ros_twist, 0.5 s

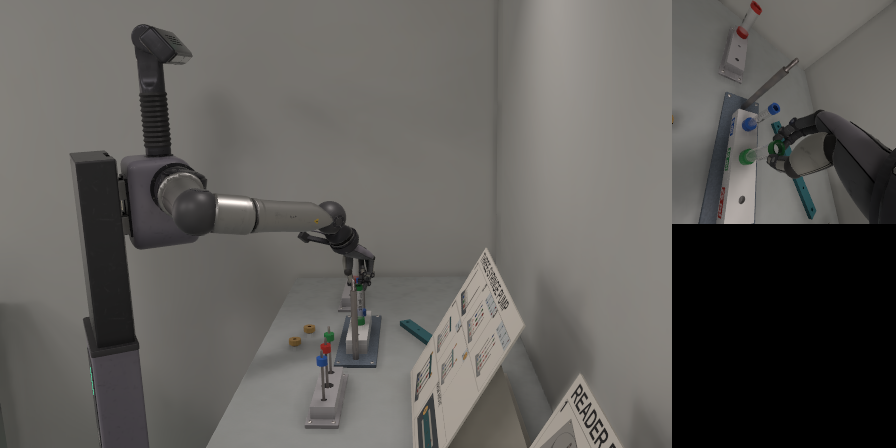R 408 -355 133, -2 -1 -100, 92 38 -2, 14, tips 12 27 104, 20 54 105, 5 53 105, -8 34 52. Base. Camera -222 -1709 604, 39 90 -21, 91 -40 -4

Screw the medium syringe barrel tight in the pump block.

twist: {linear: {x: 0.000, y: 0.000, z: 0.000}, angular: {x: 0.00, y: 0.00, z: -1.75}}
gripper: {position: 0.000}
thumb: {thumb_x: 0.002, thumb_y: 0.000, thumb_z: 0.000}
index: {index_x: 0.000, index_y: 0.000, index_z: 0.000}
middle: {middle_x: 0.001, middle_y: -0.002, middle_z: -0.001}
ring: {ring_x: 0.000, ring_y: 0.001, ring_z: -0.006}
cmd_vel: {linear: {x: 0.000, y: 0.000}, angular: {z: 0.000}}
